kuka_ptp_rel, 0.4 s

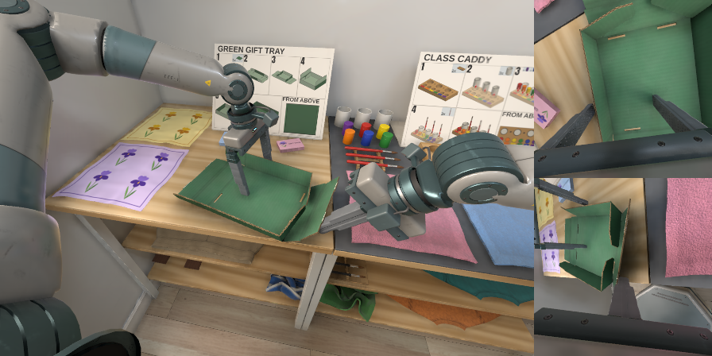R joints 92 37 -85 135 -94 59 -74, 435 14 61, 6 58 -81, -8 -81 -59, 0. L joints 120 43 -125 110 -72 62 139, 580 222 20, 5 -14 -99, -99 14 -7, 126. Torso joints 498. Base. Head 20 42. Camera 132 28 450, 70 25 -67, 34 -94 0

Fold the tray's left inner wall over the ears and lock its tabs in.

R: PTP_REL {A1 5.14, A2 -8.25, A3 -0.52, A4 -7.14, A5 6.04, A6 6.89, A7 0.33}
L: PTP_REL {A1 -0.07, A2 -0.05, A3 -0.02, A4 -0.08, A5 -0.01, A6 -0.05, A7 -0.03}
L: GRIP(127.7)
